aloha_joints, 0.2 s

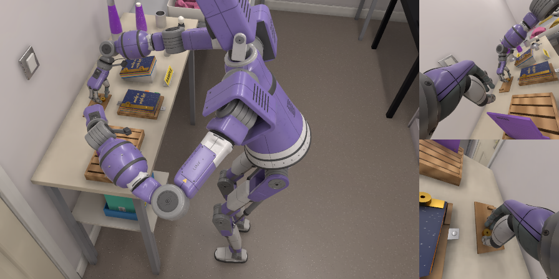R joints 88 20 -68 28 103 -59 -67, 653 -169 874, 0 0 -100, 50 87 0, 24, tips 15 27 124, 24 66 125, 7 67 125, -10 40 66. L joints 63 56 -41 107 95 -44 -28, 518 128 1056, 24 -39 -89, -47 75 -46, 13, tips 15 -33 124, 24 -61 125, 7 -61 125, -10 -40 66. Torso joints 477. Base. Camera 27 939 2012, 8 -64 -77, -99 -15 2
[1.105, 0.977, -0.707, 1.873, 1.658, -0.774, -0.497, 0.14, 0.015, -0.033, 0.124, 0.024, -0.061, 0.125, 0.007, -0.061, 0.125, -0.010, -0.040, 0.066, 1.535, 0.341, -1.195, 0.483, 1.791, -1.022, -1.166, 0.25, 0.015, 0.027, 0.124, 0.024, 0.066, 0.125, 0.007, 0.067, 0.125, -0.010, 0.040, 0.066, 0.477, 0.000, 0.000, 0.000]

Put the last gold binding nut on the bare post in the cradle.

[1.105, 0.977, -0.707, 1.872, 1.659, -0.774, -0.499, 0.14, 0.015, -0.033, 0.124, 0.024, -0.061, 0.125, 0.006, -0.060, 0.125, -0.010, -0.040, 0.066, 1.535, 0.328, -1.191, 0.457, 1.793, -1.022, -1.183, 0.19, 0.015, 0.030, 0.124, 0.024, 0.062, 0.125, 0.007, 0.063, 0.125, -0.010, 0.040, 0.066, 0.477, 0.000, 0.000, 0.000]
